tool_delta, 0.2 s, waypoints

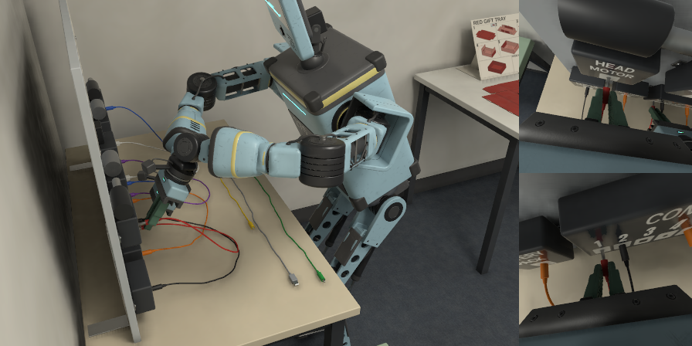R -354 923 1205, -54 81 -20, -34 1 94, 11. L -281 753 1006, -53 82 -20, -35 0 94, 12. Base. Camera 1007, -1 53 85, 100 3 0

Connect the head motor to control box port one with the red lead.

R506501505499500500489 L506499504500501499489 B500500500
